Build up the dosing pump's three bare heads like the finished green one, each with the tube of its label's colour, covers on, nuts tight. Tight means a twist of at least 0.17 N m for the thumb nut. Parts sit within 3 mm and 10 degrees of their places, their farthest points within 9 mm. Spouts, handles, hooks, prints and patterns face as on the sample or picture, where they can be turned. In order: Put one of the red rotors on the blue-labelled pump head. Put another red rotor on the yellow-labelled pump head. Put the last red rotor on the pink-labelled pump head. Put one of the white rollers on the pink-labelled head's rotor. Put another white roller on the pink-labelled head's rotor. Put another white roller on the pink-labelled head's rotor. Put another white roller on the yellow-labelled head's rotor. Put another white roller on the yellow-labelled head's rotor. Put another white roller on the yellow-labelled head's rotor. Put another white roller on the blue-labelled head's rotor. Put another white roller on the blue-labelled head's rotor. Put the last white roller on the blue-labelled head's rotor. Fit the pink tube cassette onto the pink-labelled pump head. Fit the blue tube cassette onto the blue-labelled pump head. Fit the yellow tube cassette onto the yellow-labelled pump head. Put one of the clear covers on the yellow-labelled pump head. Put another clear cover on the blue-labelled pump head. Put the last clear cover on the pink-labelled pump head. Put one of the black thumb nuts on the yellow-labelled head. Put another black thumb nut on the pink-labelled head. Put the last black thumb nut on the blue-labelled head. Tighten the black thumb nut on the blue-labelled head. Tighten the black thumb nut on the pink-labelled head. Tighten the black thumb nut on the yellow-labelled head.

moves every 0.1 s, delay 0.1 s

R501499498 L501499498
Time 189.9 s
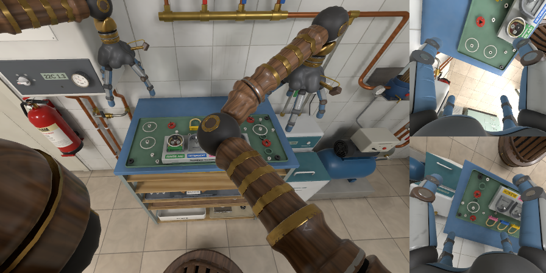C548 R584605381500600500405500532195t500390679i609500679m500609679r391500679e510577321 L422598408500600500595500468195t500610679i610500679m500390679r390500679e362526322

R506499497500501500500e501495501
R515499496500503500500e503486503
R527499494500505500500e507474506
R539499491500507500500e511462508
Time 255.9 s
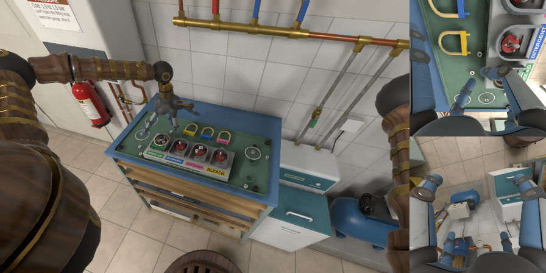C548 R706610289500600500475500597195t500390679i609500679m500609679r391500679e609552323 L460652407500600499548499412021t500520679i642500661m500480679r356500659e378551348

L491519508501494501500i503500497
L497514502501497501500
L500507500r497500497
hold
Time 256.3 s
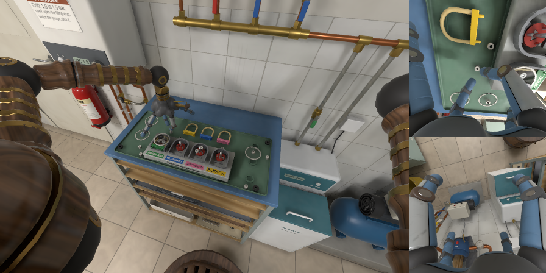C548 R706610289500600500475500597195t500390679i609500679m500609679r391500679e609552323 L455660413500600500557500418021t500520679i646500657m500480679r356500660e378556349

hold
hold
hold
hold
L501506499t500502500m500498500
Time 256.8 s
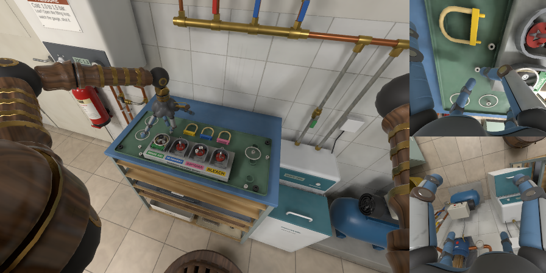C548 R706610289500600500475500597195t500390679i609500679m500609679r391500679e609552323 L455660413500600500556500417021t500520679i646500657m500480679r356500660e378556349

L501512499
L501516499t500502500
L500515499
L500512499e502514502
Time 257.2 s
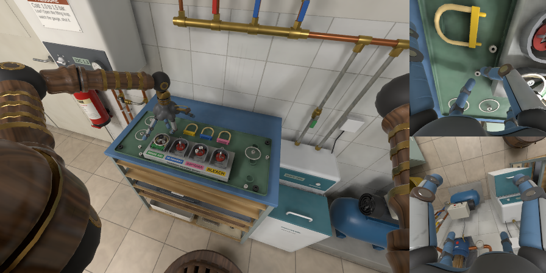C548 R706610289500600500475500597195t500390679i609500679m500609679r391500679e609552323 L455666413500600500556500417024t500522679i646500657m500478679r356500660e379559349

L500509499e502513502
Le502506504
hold
hold
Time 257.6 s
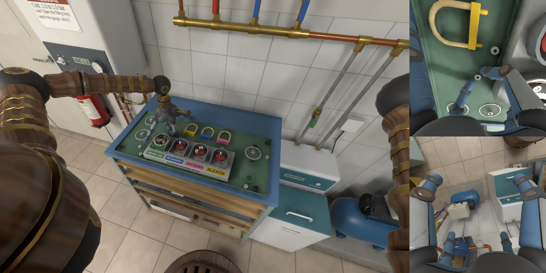C548 R706610288500600500475500597195t500390679i609500679m500609679r391500679e609551323 L455669413500600500556500417025t500522679i646500657m500478679r356500660e379562350

hold
Lt500497500m500503500r498500498
Lt500495500m500505500
Lt500495500m500505500
Lt500495500m500506500
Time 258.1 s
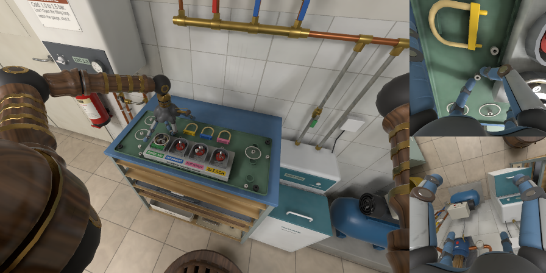C548 R706610289500600500475500597195t500390679i609500679m500609679r391500679e609551323 L455669413500600500556500417020t500520679i646500657m500480679r357500660e379562350

Lt500498499m500503498
Lt500496498i495500504m500507497r500500499
Li493500506r502500502
Lt500496498i492500506m500505498r503500503
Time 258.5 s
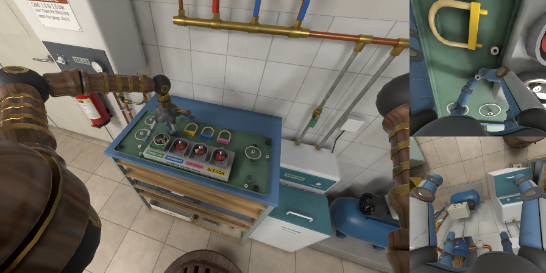C548 R706610289500600500475500597195t500390679i609500679m500609679r391500679e609551323 L455669413500600500556500417013t500516679i645500658m500484679r358500661e379562350

L500498499i492500506r502500501
L500492499i492500506r502500501
L500483498500501500500r503500502
L503470495500504500500i494500504r506500504
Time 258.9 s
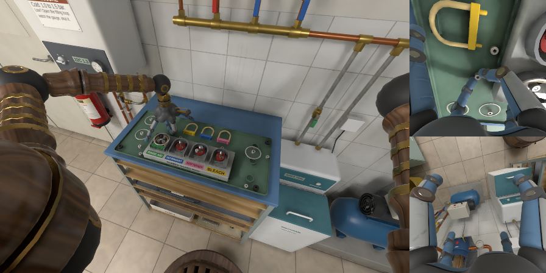C548 R706610289500600500475500597195t500390679i609500679m500609679r391500679e609551323 L455667413500600500556500417012t500516678i635500666m500484679r363500665e379561350

L508462491500509500500
L517461483500517500500r505500503
L525465475499522500500r504500502
L530474470499524500500
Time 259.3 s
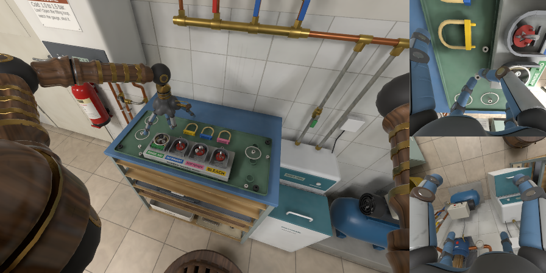C548 R706610288500600500475500597195t500390679i609500679m500609679r391500679e609551323 L459653409500600501544500410012t500516678i630500670m500484679r369500669e378552348

L534483466500525500500
L536491464500525500500
L536496463499525500500
L536499463499525500500
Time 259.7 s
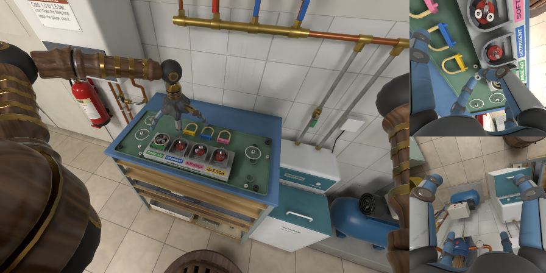C548 R706610289500600500475500597195t500390679i609500679m500609679r391500679e609551323 L473645395500600501508501400012t500516678i630500670m500484679r371500670e382547350

L536500464499525500500
L535502465500524500500
L533503467500522499500
L527505472499518499500
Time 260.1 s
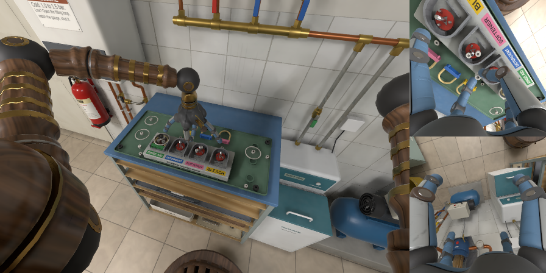C548 R706610289500600500475500597195t500390679i609500679m500609679r391500679e609551323 L489645380499600501470501405012t500516678i630500670m500484679r371500670e391547356

L520506479499513500500
L511507487500507500500
L505507493
L501504497
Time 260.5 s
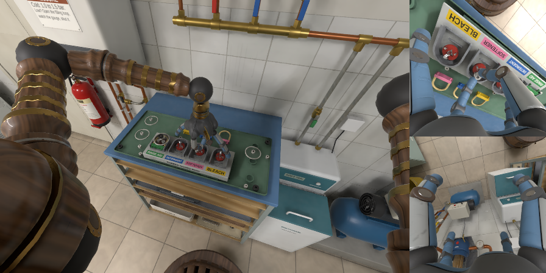C548 R706610289500600500475500597195t500390679i609500679m500609679r391500679e609551323 L498648370499600501451500413012t500516678i630500670m500484679r371500670e398548360

L499501499
hold
hold
hold
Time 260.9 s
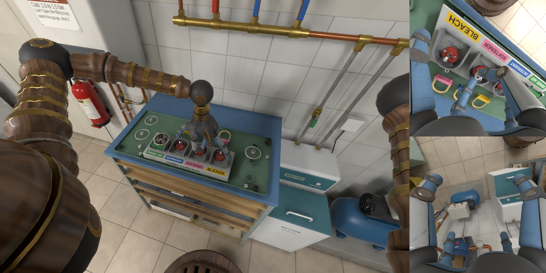C548 R706610289500600500475500597195t500390679i609500679m500609679r391500679e609551323 L498649370500600500451500413012t500516678i630500670m500484679r371500670e398549361

L499505500
L498511500499500500500
L499511499
L499509499
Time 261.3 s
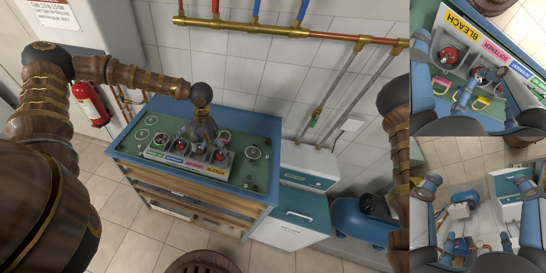C548 R706610289500600500475500597195t500390679i609500679m500609679r391500679e609551323 L498652370500600499451499413012t500516678i630500670m500484679r371500670e398551361

L499507499
L500506499
L500506499
L499506499m498504498
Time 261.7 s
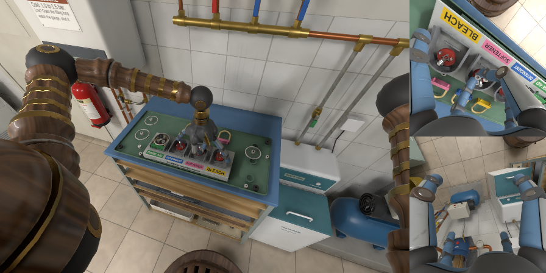C548 R706610289500600500475500597195t500390679i609500679m500609679r391500679e609551323 L498656370500600499451499413012t500516678i630500670m500484679r371500670e399553362

L499504499
hold
hold
Lt500497499m500503499
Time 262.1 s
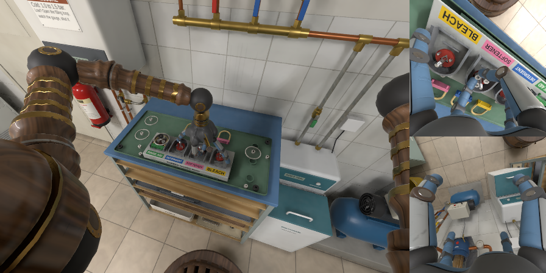C548 R706610289500600500475500597195t500390679i609500679m500609679r391500679e609551323 L498657370500600499451499413012t500516678i630500670m499484679r371500670e399554362

Lt500499500m500501500
Lt500501500m500499500
Lt500502500
Lt500502499m500498499
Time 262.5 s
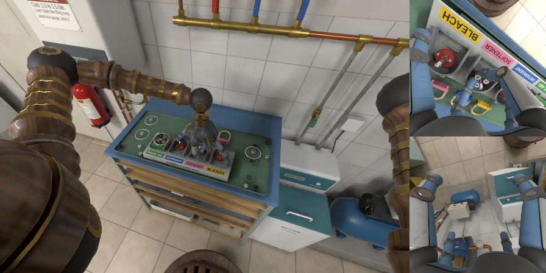C548 R706610289500600500475500597195t500390679i609500679m500609679r391500679e609551323 L498657370500600499451499413014t500517679i630500670m499483679r371500670e399554362

Lt500503500m500498500
Lt500502500m500498500
hold
L500498499
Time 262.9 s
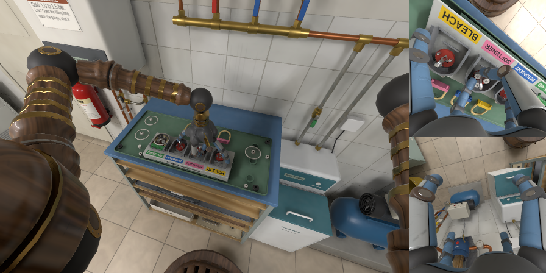C548 R706610289500600500475500597195t500390679i609500679m500609679r391500679e609551323 L498657370500600499451499413019t500519679i630500670m499481679r371500670e399554362

L500492499
L498485499i502500499m500499500r498500499
L490477501500497500500i509500494r491500494
L481472503500493500500i512500491r488500492
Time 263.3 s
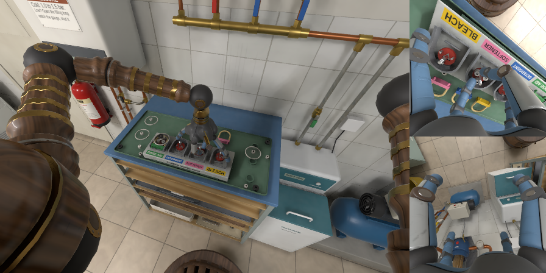C548 R706610289500600500475500597195t500390679i609500679m500609679r391500679e609551323 L497653370500600499452499412019t500519679i631500669m499480679r370500669e398552361

L467477506500486500500t500501500i511500491r488500492
L455487508500481500500i508500494r491500493
L449495509500479500500i505500496
L449499509500479500500r497500497e463501473
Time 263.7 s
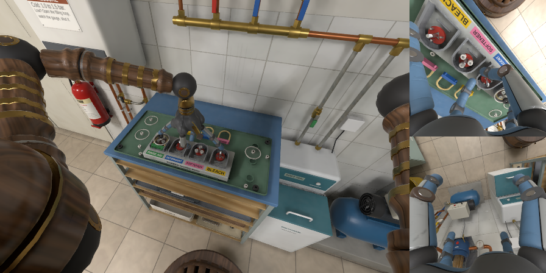C548 R706610289500600500475500597195t500390679i609500679m500609679r391500679e609551323 L482645373500600500473500404021t500520679i645500659m499480679r357500660e386545353

L450500510500479500500
L450500510500479500500i504500496
L450500509500479501500i503500497
L450499509500479501500
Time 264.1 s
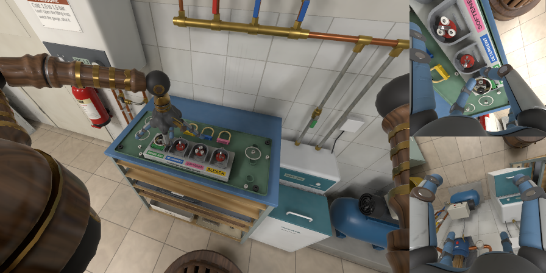C548 R706610289500600500475500597195t500390679i609500679m500609679r391500679e609552323 L460646378501600500505500400021t500520679i642500661m499480679r355500658e370545340

L450500509500479501500i503500497
L450501509500479500500i503500497
L451504509500479500500i503500497
L452508509500479501500
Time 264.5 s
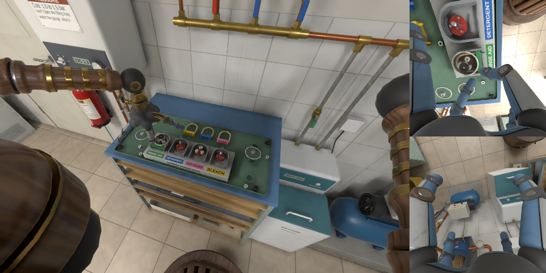C548 R706610289500600500475500597195t500390679i609500679m500609679r391500679e609552323 L438646383501600499536499407021t500520679i640500663m499480679r354500658e358544326

L456514508500480501500i503500497
L462519506500481501500i503500497
L474523504501484501500i503500497
L486523502501489501500i504500496
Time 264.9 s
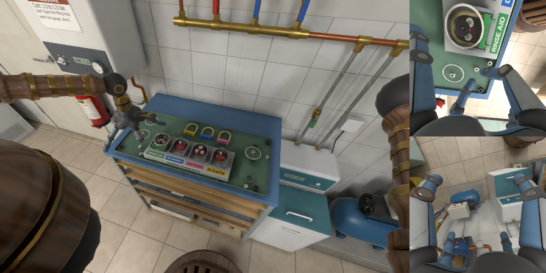C548 R706610289500600500475500597195t500390679i609500679m500609679r391500679e610552323 L420653386501600499562499422021t500520679i637500665m499480679r354500658e352547317

L495517500501494501500i506500495
L500510499
L501504499
Li505500496
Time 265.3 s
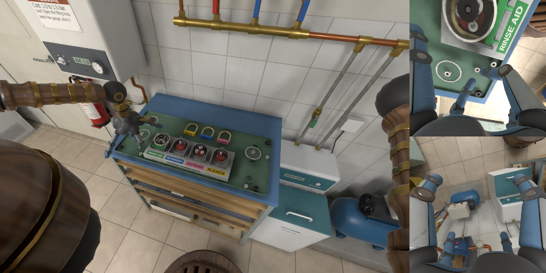C548 R706610289500600500475500597195t500390679i609500679m500609679r391500679e610552323 L418661387500600500568500427021t500520679i639500663m499480679r354500658e351551316

Li505500496
Li505500496
Li504500496
hold
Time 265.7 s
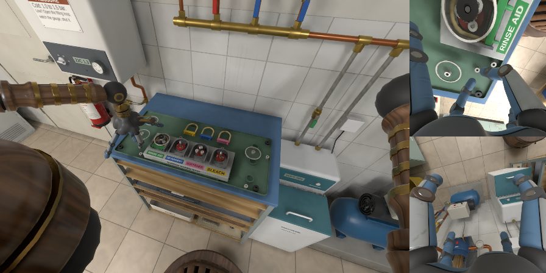C548 R706610289500600500475500597195t500390679i609500679m500609679r391500679e609552323 L418661387500600500568500427021t500520679i644500659m499480679r354500658e351552316

hold
Li504500496
Li503500497
L501498498
hold
Li503500497
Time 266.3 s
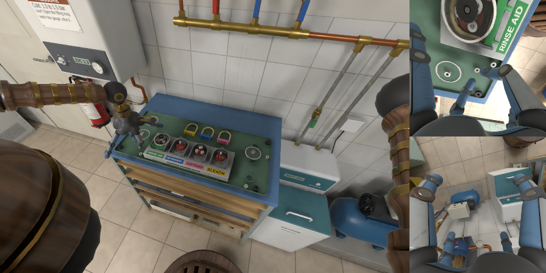C548 R706610289500600500475500597195t500390679i609500679m500609679r391500679e609552323 L418660387500600500568500427021t500520679i642500662m499480679r354500658e351552316

hold
Li503500497
L500500499t500502500i503500497m501498500
L500505500i503500497
L500511500i503500497
L500515500i503500497m500499500
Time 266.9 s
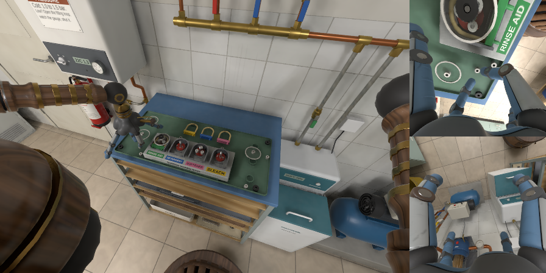C548 R706610289500600500475500597195t500390679i609500679m500609679r391500679e609552323 L418662387500600500568500427024t500522679i639500664m500478679r354500658e351552317

L500516500
L501513499500501499500i505500496
L501509498
hold
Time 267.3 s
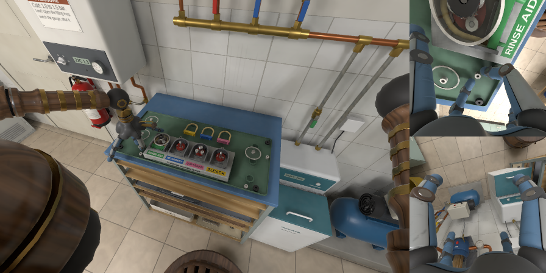C548 R706610289500600500475500597195t500390679i609500679m500609679r391500679e609552323 L418669387501600499568499426025t500522679i639500664m500478679r354500658e351556318

L500500499i505500496
Li504500496
hold
Lt500498500i503500497m500502500
Lt500496500m500504500
Lt500496500
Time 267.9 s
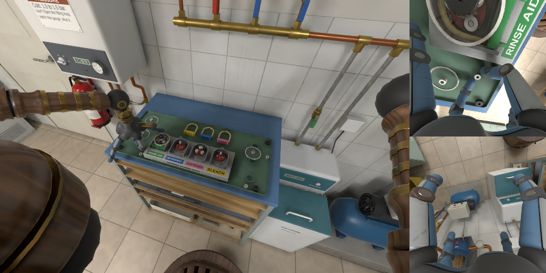C548 R706610289500600500475500597195t500390679i609500679m500609679r391500679e609552323 L418669387501600500568499426024t500522679i642500661m500479678r354500658e351557318

Lt500495500m500505500
Lt500496500m500505500
Lt500498500m500503500
Lt500497498i503500498m500506497r502500502
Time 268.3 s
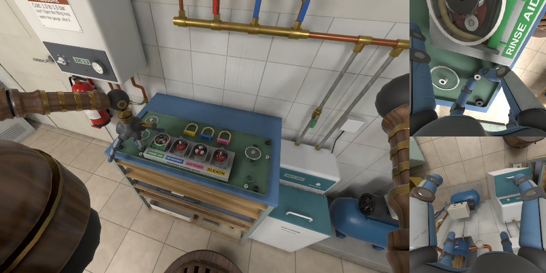C548 R706610289500600500475500597195t500390679i609500679m500609679r391500679e609552323 L418669387501600500568500426015t500516679i642500661m500482679r354500658e351557318

Lt500497498i499500500m500507496r506500505
Lt500496498i497500502m500506497r508500506
Li493500505r508500506
L501498499i492500506r507500505
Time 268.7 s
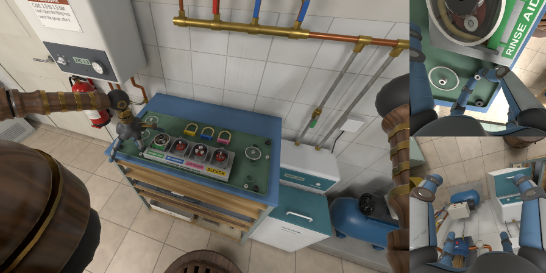C548 R706610289500600500475500597195t500390679i609500679m500609679r391500679e609552323 L418669387501600500567499426012t500515678i641500662m500484678r359500662e351557318

L501491499i492500506r505500504
L502481499i493500505r505500504
L506468497500498500500r505500504
L514459496500496500500e504479502
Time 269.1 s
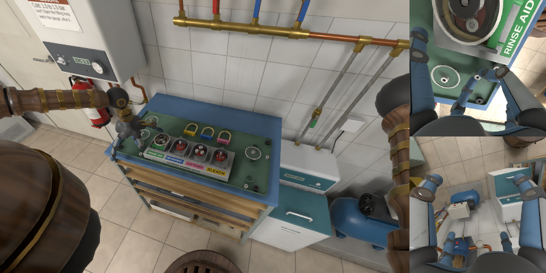C548 R706610289500600500475500597195t500390679i609500679m500609679r391500679e610552323 L419666387501600500568499426011t500515678i632500668m500484679r366500667e351555317

L527459494500495500500e509481510
L539466492500493500500e515483519
L548476491500493501500e519489527
L552485490499493500500e522495531
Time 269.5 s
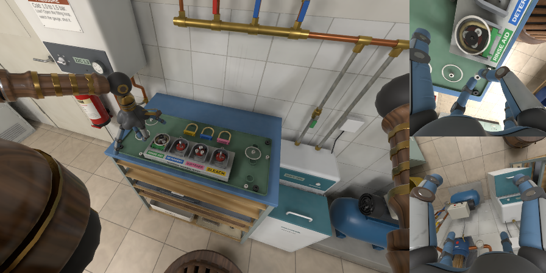C548 R706610289500600500475500597195t500390679i609500679m500609679r391500679e610552323 L429650385500600500573500432011t500515678i630500670m500484679r370500670e354546320

L554492490499493500500
L554497490500493500500
L554499489500493499500
L554499489500493499500
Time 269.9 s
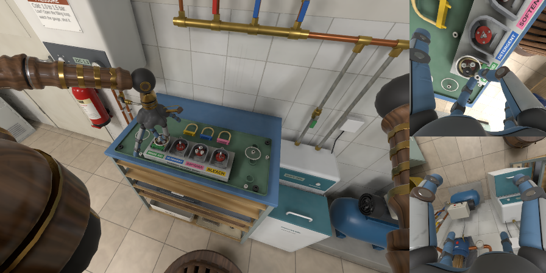C548 R706611289500600500475500597195t500390679i609500679m500609679r391500679e609552323 L452646381499600500580500440011t500515678i630500670m500484679r370500670e365544334

L554498489500493499500
L554499489500493499500
L554499489500493500500
L554499489500493500500
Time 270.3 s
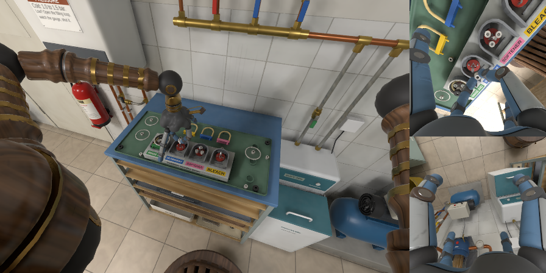C548 R706611289500600500475500597195t500390679i609500679m500609679r391500679e609552323 L476646377500600500586500450011t500515678i630500670m500484679r370500670e380544348

L554499489500492499500
L553500490500493499500
L552501490500493499500
L549503490501493499500
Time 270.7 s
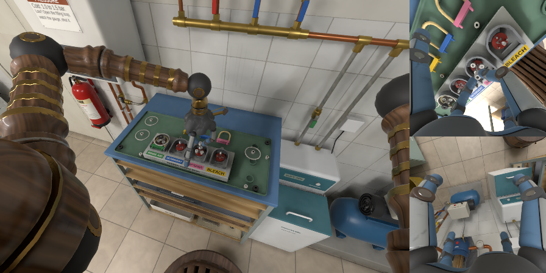C548 R706611289500600500475500597195t500390679i609500679m500609679r391500679e609552323 L499646372500600499592500460011t500515678i630500670m500484679r370500670e400546361

L541505491501495499500
L531506493500496500500
L518507495
L508507498
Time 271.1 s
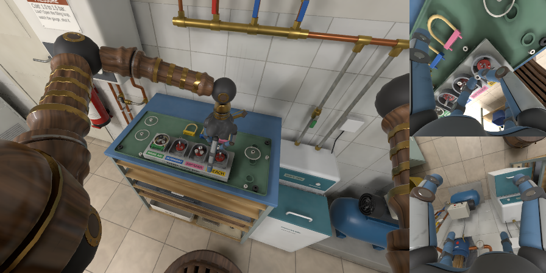C548 R706611289500600500475500597195t500390679i609500679m500609679r391500679e609552323 L518648369499600500595500468011t500515678i630500670m500484679r370500670e417548368

L502504499
hold
hold
hold
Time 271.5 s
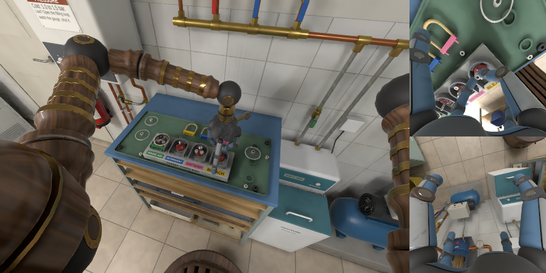C548 R706611288500600500475500597195t500390679i609500679m500609679r391500679e609552323 L520650368500600499595500469011t500515678i630500670m500484679r370500670e420550369

Li499500500m501504498
hold
hold
hold
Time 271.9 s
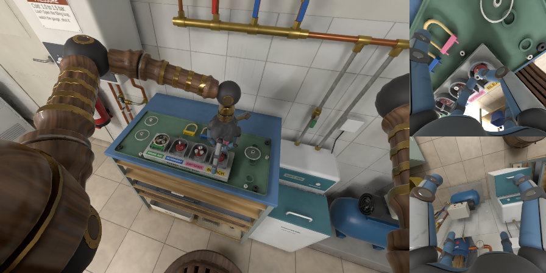C548 R706611289500600500475500597195t500390679i609500679m500609679r391500679e609552323 L520650368500600499595500469011t500515678i629500670m500484679r370500670e420550369

hold
L498500499
hold
L498499500
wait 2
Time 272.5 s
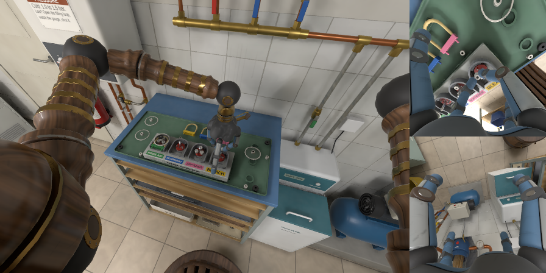C548 R706611288500600500475500597195t500390679i609500679m500609679r391500679e609552323 L520650369500600499595500469011t500515678i629500670m500484679r370500670e420550369

L500506499
L500512499501499499500
L500513499
L499509499
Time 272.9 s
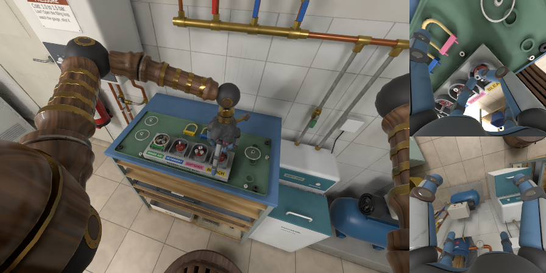C548 R706611289500600500475500597195t500390679i609500679m500609679r391500679e609552323 L520653369500600500595500469011t500515678i629500670m500484679r370500670e420552369

L499507499
L499506499
L499507499
L499507499
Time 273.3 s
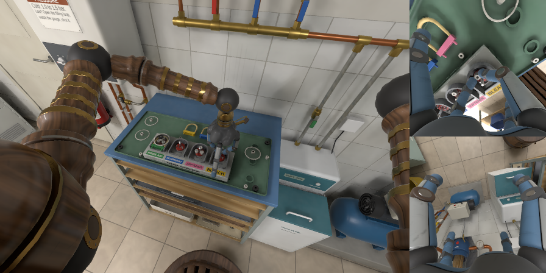C548 R706611288500600500475500597195t500390679i609500679m500609679r391500679e609552323 L520657369501600500595499469011t500515678i629500670m500484679r370500670e420554369

hold
L499501500
hold
hold
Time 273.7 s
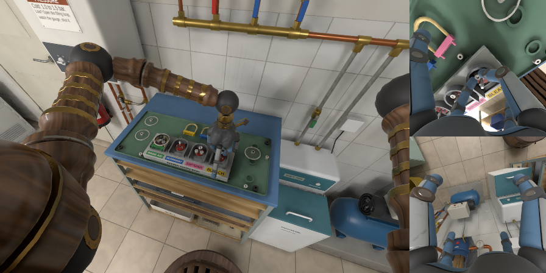C548 R706611289500600500475500597195t500390679i609500679m500609679r391500679e609552323 L520658369500600500595500469011t500515678i629500670m500484678r370500670e421555370

Lt500497499m501502499
Lt500499500m500501500
Lt500501500m500499500
Lt500502500m500498500
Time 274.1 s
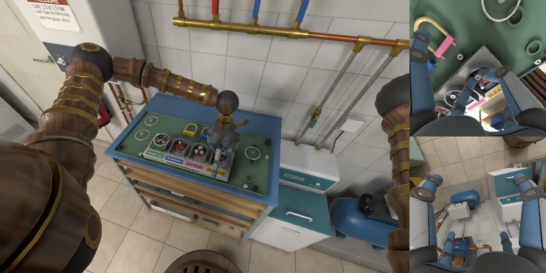C548 R706611289500600500475500597195t500390679i609500679m500609679r391500679e609552323 L520658369500600500595500469011t500515679i629500670m499484678r370500670e421555370

Lt500502500m500497500
Lt500503500
Lm501496501
Lt500503500m501495501
